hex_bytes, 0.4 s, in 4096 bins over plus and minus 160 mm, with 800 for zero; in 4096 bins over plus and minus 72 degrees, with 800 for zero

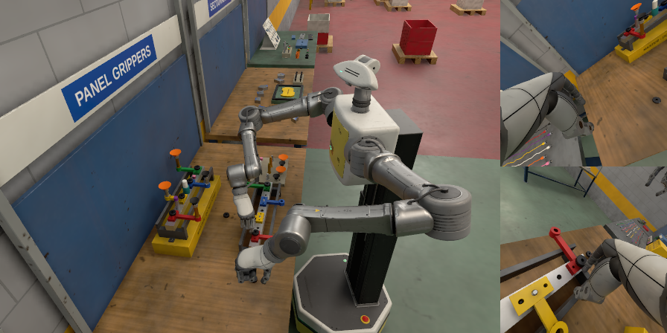R -55 1020 986, 0 100 0, 25 0 -97, 21, tips 14 25 134, 15 78 135, 7 47 79, -11 44 70. L -31 802 572, 0 100 0, 99 0 -15, 26, tips 14 -21 134, 16 -80 136, 7 -47 80, -11 -44 71. Base. Camera 1134, -3 58 81, 100 5 0

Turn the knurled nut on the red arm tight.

91089480280D80364DD3180080080080A80080A80080080080080080080580C7FA800800800BF1800800800800800800800800800800800800800800800
